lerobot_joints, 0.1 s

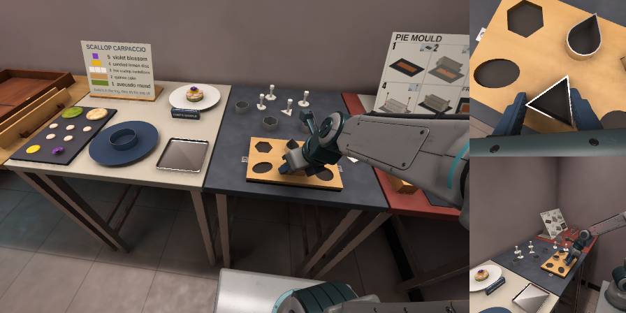R joints -20 -15 -18 138 14 34 -37, 402 45 41, 39 22 -89, 49 -87 0, 51. Torso joints 353. Base. Camera 3 160 485, 68 8 -72, 12 -99 0
{"j1.pos": -19.8, "j2.pos": -15.4, "j3.pos": -17.6, "j4.pos": 137.9, "j5.pos": 13.7, "j6.pos": 33.5, "j7.pos": -37.0, "grip.pos": 47, "t1.pos": 353.4, "forward.pos": 0.0, "left.pos": 0.0, "turn_left.pos": 0.0}

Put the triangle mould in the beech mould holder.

{"j1.pos": -19.8, "j2.pos": -15.4, "j3.pos": -17.5, "j4.pos": 137.9, "j5.pos": 13.7, "j6.pos": 33.5, "j7.pos": -37.0, "grip.pos": 56, "t1.pos": 353.4, "forward.pos": 0.0, "left.pos": 0.0, "turn_left.pos": 0.0}
